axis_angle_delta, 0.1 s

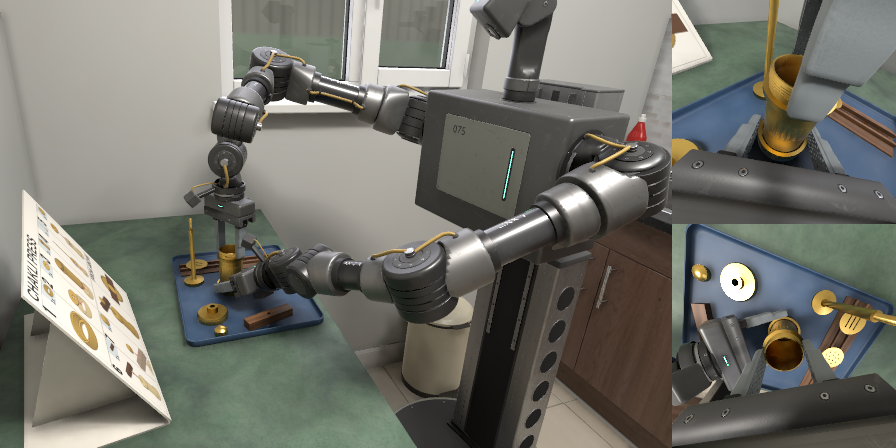R 550 -291 108, 1 0 -100, 40 -92 1, 51. L 549 -290 23, 32 -82 -47, -93 -36 0, 63. Camera 867 647 577, -49 -78 -38, -86 51 5

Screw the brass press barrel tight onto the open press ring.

right position: -0.1 0.0 -0.3; rotation: 0.01 0.01 -1.00 34.7; gripper: 4.1
left position: 0.0 0.0 0.1; rotation: -0.92 -0.30 0.24 0.3; gripper: 5.3
